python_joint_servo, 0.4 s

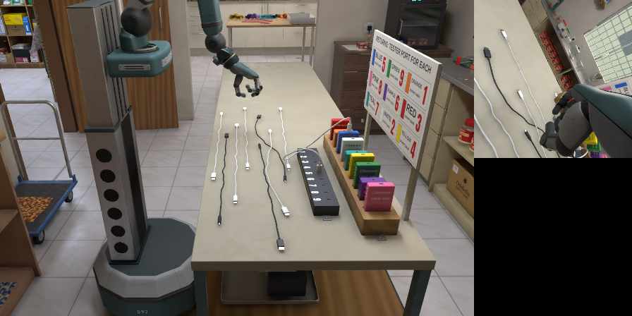R joints 11 30 141 -32 -27, 466 -77 169, 5 -29 -96, 98 19 0, 9, tips 17 30 106, 18 64 107, 6 44 74. Torso joints 800. Base. Camera 451 -1497 639, -2 89 -45, 100 2 -1
arm.servo_j([0.184, 0.526, 2.469, -0.554, -0.475])
arm.gripper.move(0.009)
arm.move_thumb(0.017, 0.030, 0.106)
arm.move_index(0.018, 0.064, 0.107)
arm.move_middle(0.006, 0.044, 0.074)
torso.move(0.800)
base.move(0.000, 0.000, 0.000)

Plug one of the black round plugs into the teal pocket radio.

arm.servo_j([0.340, 0.533, 2.316, -0.410, -0.485])
arm.move_thumb(0.018, 0.030, 0.106)
arm.move_middle(0.006, 0.044, 0.075)
